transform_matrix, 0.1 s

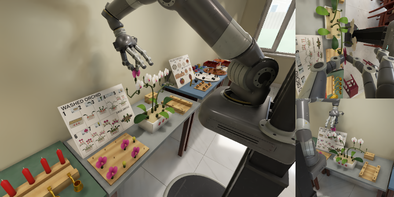R 560 98 418, -43 -11 -90, -90 0 43, 2, tips 0 -12 174, 30 95 176, 0 13 178, -30 100 175. Base. Camera 24 621 642, 56 -67 -48, -76 -65 3
matrix: 0.050 -0.903 -0.426 0.560 -0.994 -0.005 -0.106 0.098 0.094 0.429 -0.899 0.418; gripper: 0.002; thumb: 0.000 -0.012 0.174; index: 0.030 0.095 0.176; middle: 0.000 0.013 0.178; ring: -0.030 0.100 0.175
base: 0.000 0.000 0.000

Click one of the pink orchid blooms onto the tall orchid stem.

matrix: 0.049 -0.904 -0.426 0.562 -0.994 -0.003 -0.107 0.098 0.095 0.428 -0.899 0.423; gripper: 0.006; thumb: 0.000 -0.015 0.174; middle: 0.000 0.016 0.178; ring: -0.030 0.099 0.175
